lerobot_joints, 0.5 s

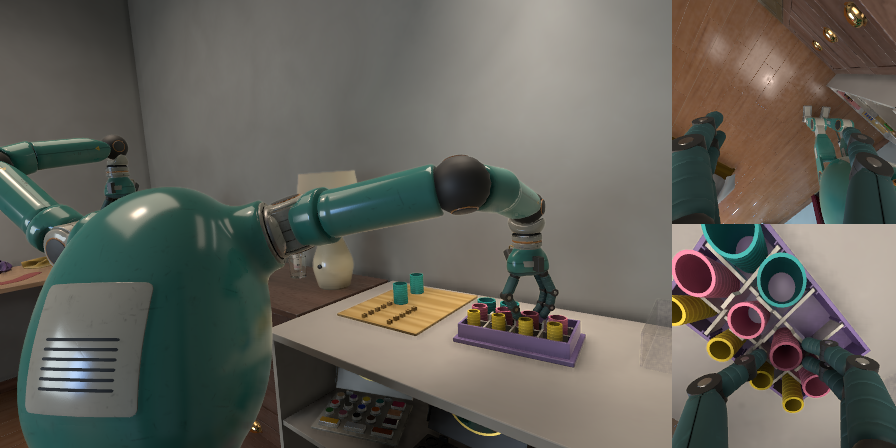R joints 118 134 -117 85 103 -75 42, 237 -710 75, 1 -2 -100, 34 -94 2, 39, tips 0 -28 146, 12 27 147, -12 28 147. L joints 32 125 12 107 -52 97 -60, 376 379 300, 0 0 -100, 0 -100 0, 126, tips 0 75 145, 12 -74 147, -12 -74 147. Torso joints 408. Base. Camera -668 -456 404, 98 18 -12, 17 -98 -7
{"right_j1.pos": 118.5, "right_j2.pos": 134.3, "right_j3.pos": -116.6, "right_j4.pos": 85.3, "right_j5.pos": 103.3, "right_j6.pos": -74.6, "right_j7.pos": 41.6, "right_grip.pos": 31, "right_thumb_x.pos": 0.0, "right_thumb_y.pos": -28.0, "right_thumb_z.pos": 145.7, "right_index_x.pos": 11.5, "right_index_y.pos": 27.5, "right_index_z.pos": 147.1, "right_middle_x.pos": -11.5, "right_middle_y.pos": 27.9, "right_middle_z.pos": 146.8, "left_j1.pos": 31.5, "left_j2.pos": 124.5, "left_j3.pos": 12.2, "left_j4.pos": 106.8, "left_j5.pos": -52.5, "left_j6.pos": 97.1, "left_j7.pos": -60.1, "left_grip.pos": 100, "left_thumb_x.pos": 0.0, "left_thumb_y.pos": 75.1, "left_thumb_z.pos": 145.4, "left_index_x.pos": 11.5, "left_index_y.pos": -74.1, "left_index_z.pos": 146.5, "left_middle_x.pos": -11.5, "left_middle_y.pos": -74.1, "left_middle_z.pos": 146.5, "t1.pos": 408.4, "forward.pos": 0.0, "left.pos": 0.0, "turn_left.pos": 0.0}

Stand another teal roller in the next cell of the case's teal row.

{"right_j1.pos": 118.5, "right_j2.pos": 134.8, "right_j3.pos": -114.0, "right_j4.pos": 85.4, "right_j5.pos": 102.8, "right_j6.pos": -77.2, "right_j7.pos": 41.9, "right_grip.pos": 34, "right_thumb_x.pos": 0.0, "right_thumb_y.pos": -32.0, "right_thumb_z.pos": 145.6, "right_index_x.pos": 11.5, "right_index_y.pos": 31.1, "right_index_z.pos": 147.1, "right_middle_x.pos": -11.5, "right_middle_y.pos": 30.9, "right_middle_z.pos": 146.7, "left_j1.pos": 31.4, "left_j2.pos": 124.5, "left_j3.pos": 12.2, "left_j4.pos": 106.9, "left_j5.pos": -52.5, "left_j6.pos": 97.0, "left_j7.pos": -60.2, "left_grip.pos": 100, "left_thumb_x.pos": 0.0, "left_thumb_y.pos": 75.1, "left_thumb_z.pos": 145.4, "left_index_x.pos": 11.5, "left_index_y.pos": -74.1, "left_index_z.pos": 146.5, "left_middle_x.pos": -11.5, "left_middle_y.pos": -74.1, "left_middle_z.pos": 146.5, "t1.pos": 409.0, "forward.pos": -0.1, "left.pos": 0.0, "turn_left.pos": 0.0}
